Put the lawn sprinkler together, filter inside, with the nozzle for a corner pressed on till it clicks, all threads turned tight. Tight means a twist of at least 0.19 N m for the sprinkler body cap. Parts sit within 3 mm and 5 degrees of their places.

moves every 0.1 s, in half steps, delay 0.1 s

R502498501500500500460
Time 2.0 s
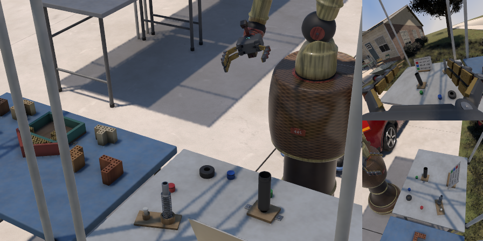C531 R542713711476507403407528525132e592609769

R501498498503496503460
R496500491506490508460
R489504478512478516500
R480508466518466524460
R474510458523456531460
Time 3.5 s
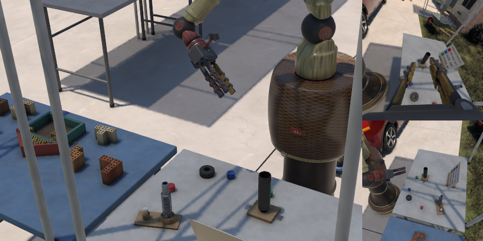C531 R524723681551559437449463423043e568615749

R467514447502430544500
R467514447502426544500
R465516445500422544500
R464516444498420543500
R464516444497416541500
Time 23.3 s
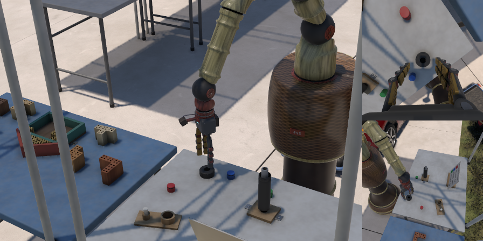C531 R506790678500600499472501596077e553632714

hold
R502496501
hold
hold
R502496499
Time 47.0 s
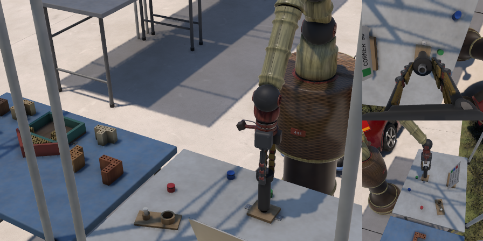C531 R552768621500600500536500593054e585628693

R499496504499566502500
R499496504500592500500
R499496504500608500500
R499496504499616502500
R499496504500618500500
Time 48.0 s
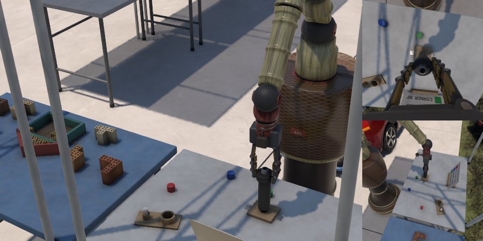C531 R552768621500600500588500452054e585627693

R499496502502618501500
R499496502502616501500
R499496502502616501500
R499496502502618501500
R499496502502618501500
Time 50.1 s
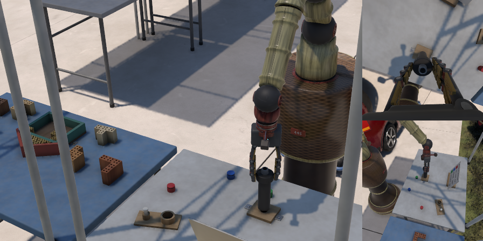C531 R552768621500600500401500513061e585627692

hold
hold
R501496504498482499500
R501496504498450499500
R499496504500420500500
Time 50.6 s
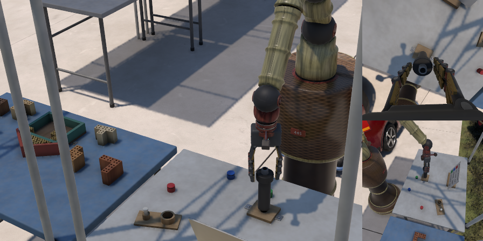C531 R552768621500600500400500503066e585627692

R499498502500398500500
R499498502500386500500
R501498504500382500500
R501496504500382500500
R499496504498382499500
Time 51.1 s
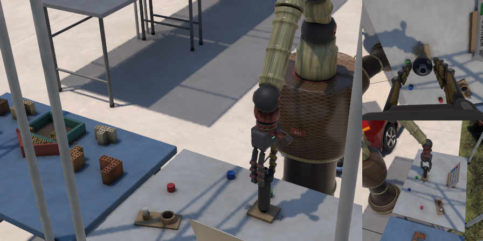C531 R552768621500600500441500419066e585627692

R499496502498384499500
R499498504500384500500
R499498504500382500500
R499496504500382500500
R499496502500382500500
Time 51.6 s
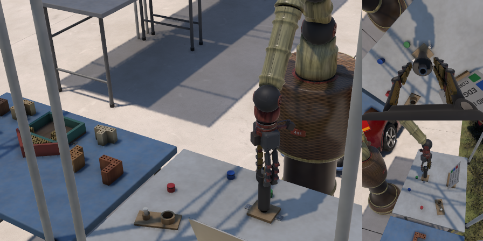C531 R552768622500600500543500410066e585627692

R499496502500382500500
R499496502500384500500
R499496504500384500500
R499496504500382500500
R499498504500382500500
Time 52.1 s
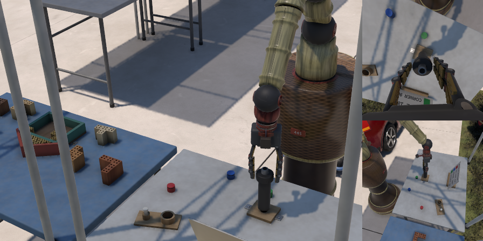C531 R552768622500600500600500495066e585627692

R499496502498382499500
R499496502498382499500
R499496502500390500500
R499498504500404500500
R499496502500434500481
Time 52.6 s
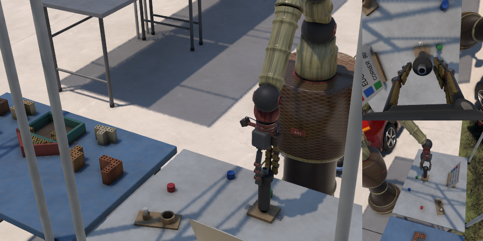C531 R552768622500600500555500584066e585628692

R499496502500468500500
hold
Re492500490
hold
hold
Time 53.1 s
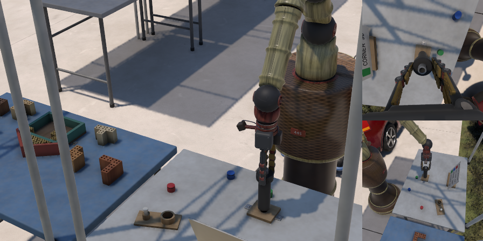C531 R552768621500600500535500594055e585627692

hold
R499498504500500500492
R499498504500518500500
R499498504500550500500
R499498504500582500500
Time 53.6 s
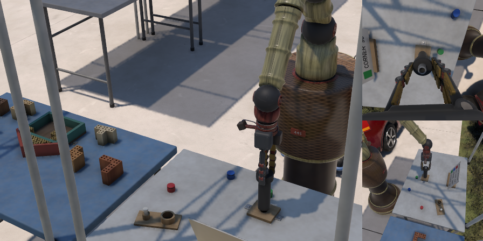C531 R552768621500600500544500590054e585627692

R499498504500604500500
R499498504500614500500
R499498504500616500500
R499498504500618500500
R499498504500618500500
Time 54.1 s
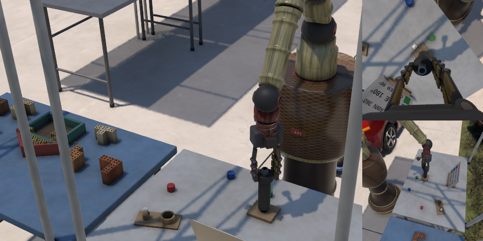C531 R552768621500600500599500515054e585627692

R499498504500618500500
R501498504500618500500
R501498504500618500500
R501498504500618500500
R501498504500618500500
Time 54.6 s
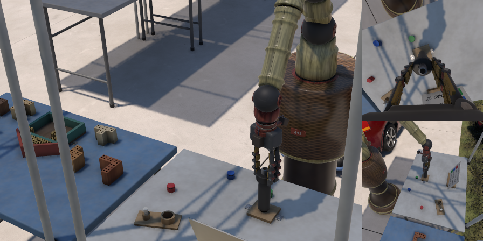C531 R552768621500600500559500419054e585627692

R501498504500616500500
R501498502500616500500
R501498502500618500500
R501498502501618498500
R501498502501618498500
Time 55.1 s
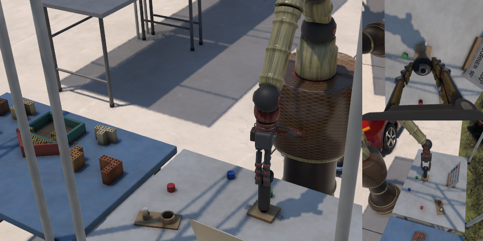C531 R552769622499600500458499409054e585627692

R501498502500618500500
R499498502501618498500
R499498502501610498500
R499498502501598498500
R499498502501570498500
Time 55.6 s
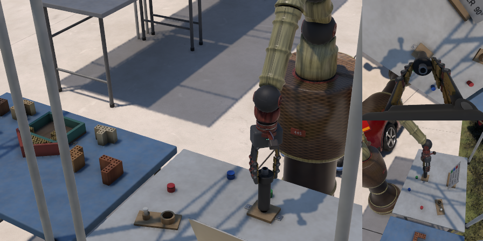C531 R552769622499600500401499489055e585628692

R499496502500536500500
hold
R500498506499506502500
hold
hold
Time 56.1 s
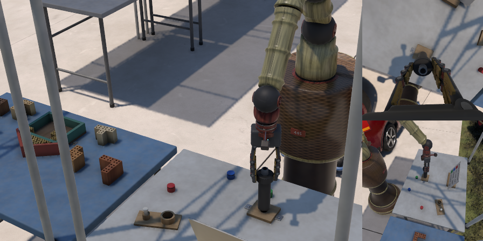C531 R552769621500600500401500511054e585628692

R501498504500504500518
hold
hold
R499496504
hold
hold
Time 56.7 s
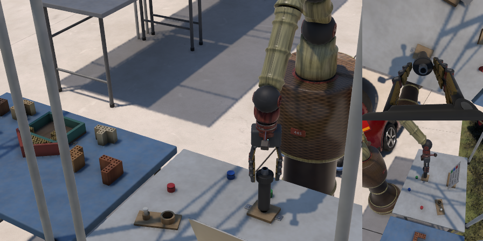C531 R552769622500600500401500512069e585628692

hold
hold
R499486504
R499470504
R497446503499500502500
R489428503497502503464
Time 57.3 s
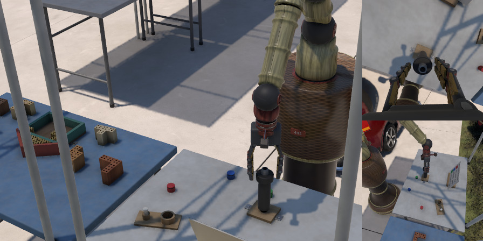C531 R552766622500600500401500513072e585626693

R466424503491504504500
R439434504484508506500
R409458506479510507500
R388484508479510507500
R378506508479510507500
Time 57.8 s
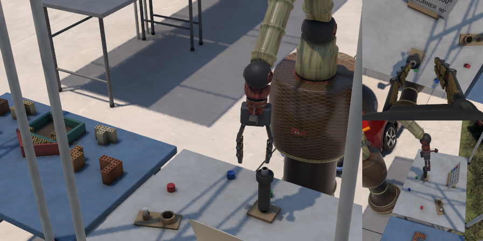C531 R540750622495599490402497518069e584618703

R378518508479508509500
R378522508479508509500
R379526510481508507500
R379530510481508507500
R379534508481508507500
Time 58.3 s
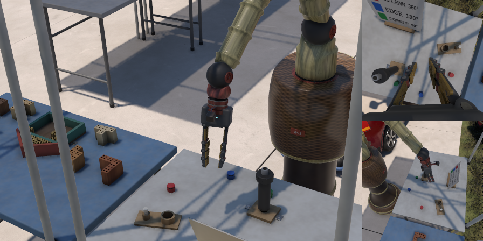C531 R508755623489596473403496526036e570624706

R380536506479508507500
R382538505479508507500
R385544503479508507500
R390548501479508507500
R401556498479508507500
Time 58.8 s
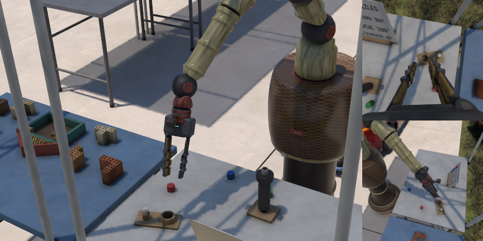C531 R476766624483589458406497533036e552639707

R415560493480508505500
R442552492482506503500
R464534494488504505500
R488514497493502504500
hold
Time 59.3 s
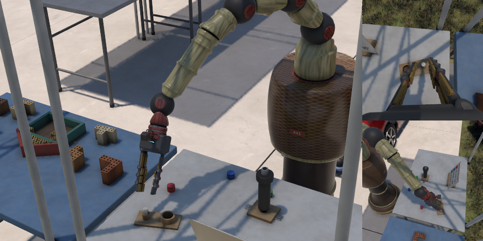C531 R455780623478582447408500538036e540658708

hold
hold
hold
hold
R504496499
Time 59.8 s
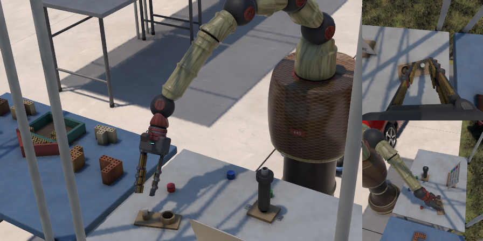C531 R455780623477581445408500539036e539659709

R507496498
hold
hold
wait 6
R503494503
hold
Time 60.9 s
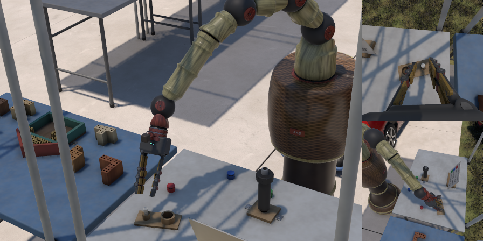C531 R456781622477581445408500539036e540659708

hold
hold
R504496501
R504498501
R502506499
R501516496
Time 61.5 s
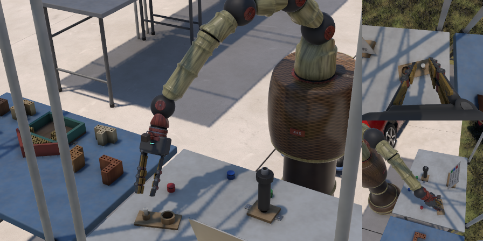C531 R456781622477581445408500539036e540659708

R498534491
R497546489500500500490
R497548489
R496536491
R500520494
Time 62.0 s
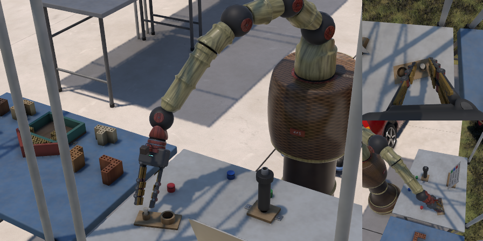C531 R454792620478581446408500539036e537668706

R503508497
hold
R504498501
R503496503500500500485
hold
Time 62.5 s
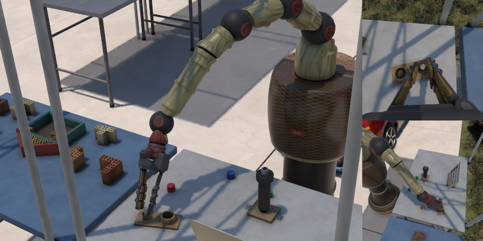C531 R454794619477581445408500539025e536671705

hold
R504496501
hold
hold
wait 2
R502486501
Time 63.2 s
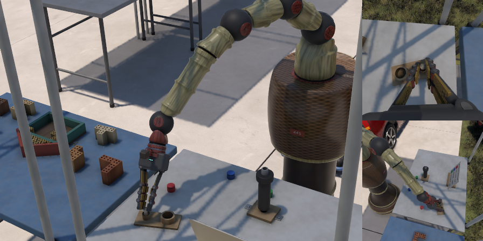C531 R454794619477581446408500539016e536671705

R502472501
R504452501
R506438502
R512426503500498500500
R520418503500496500500
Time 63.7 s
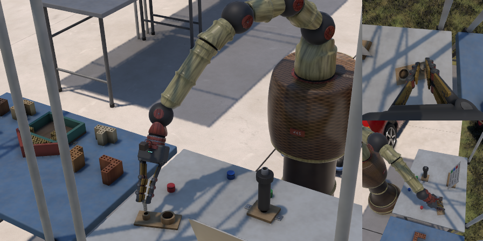C531 R454784619477581445408500539016e538665706

R538416504502492501500
R563420505502488501500
R587430508502484499500
R603440510501482498500
R613452511501482498500
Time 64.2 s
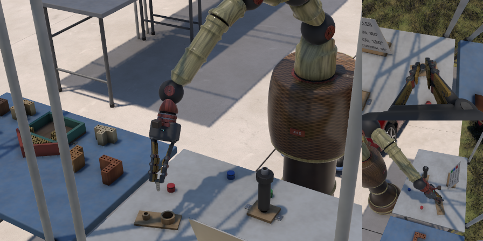C531 R469765620482581444405499530016e547646710

R618460510501484498500
R618464508501484498500
R620464508501484498500
R620466510501484498500
R620466510501484498500
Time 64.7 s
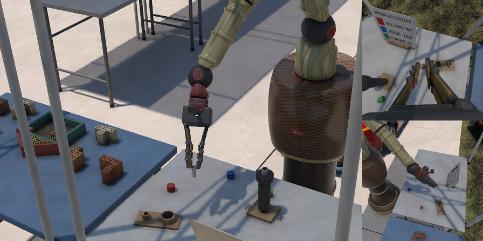C531 R499755623490581442401499517016e564631715

R619468512501482498500
R620470510501482498500
R613470511501484498500
R603472510501486498500
R579478507501490498500
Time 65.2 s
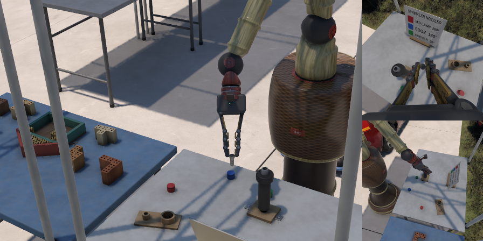C531 R529747625498581441400500503016e580620722

R550488506499492498500
R522494502
R506498502
R499496502500500500500
hold
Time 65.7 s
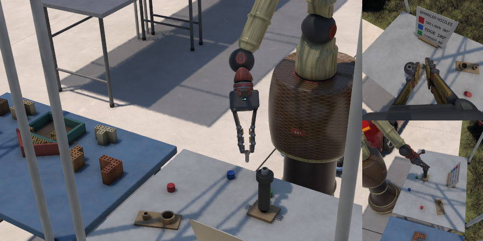C531 R538745626501581441400501499016e586617725

hold
hold
hold
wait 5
R499496504
hold
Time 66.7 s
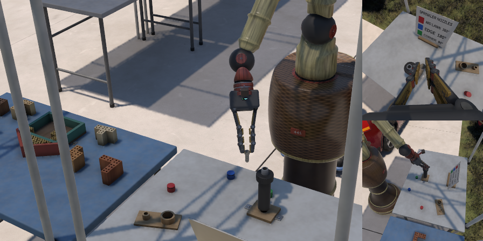C531 R538745626501581441400500499016e586616725

hold
R499498502
hold
R501498502
R510498501
R523498498
R541498495
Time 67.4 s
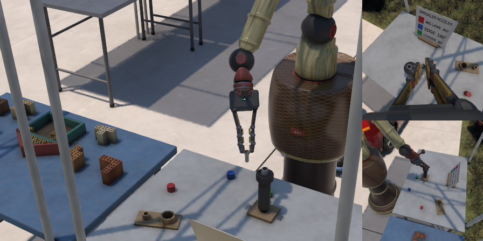C531 R538745626501581441400500499016e587616725

R552500492
R552502492
R543502493
R528506495
R515510500
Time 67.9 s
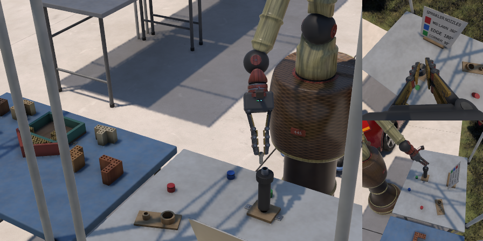C531 R550746623501581441400500499016e592616725

R506512502
R501512502
R499512502
R499512504
R499510504
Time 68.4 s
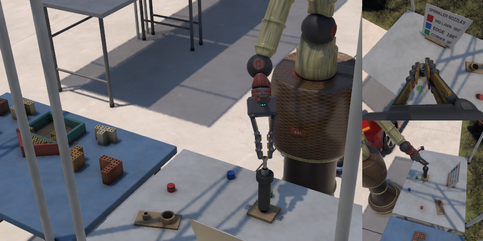C531 R552750623501581441400500499016e592618724

R499504504
R501502504
hold
hold
R499496502
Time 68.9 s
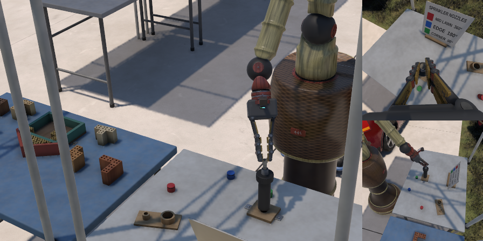C531 R552752623501581441400500499016e592619724

hold
R499502502
R499508502
R499514502
R499516502
R501514504
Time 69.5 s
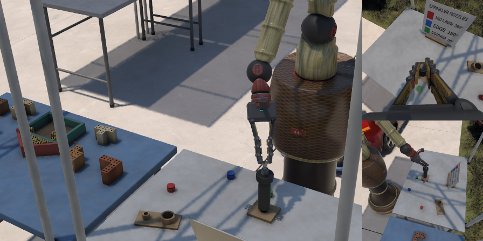C531 R552754623501581441400500499016e591621723

R501510504500500500518
hold
hold
hold
hold
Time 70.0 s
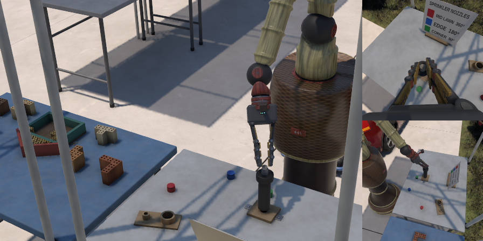C531 R552757623501581441400500499025e591622722

hold
hold
hold
R500488506
R499478510
R500466521
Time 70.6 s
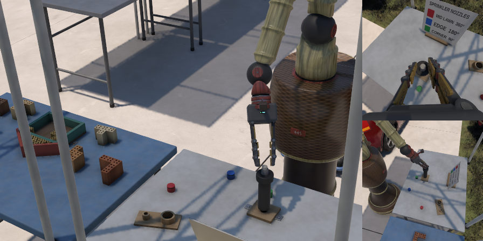C531 R552755623501581441400500499034e591622722

R503464534500502500514
R507486550502504501500
R512516561502506501500
R515556564502506499500
R516582563502506499500
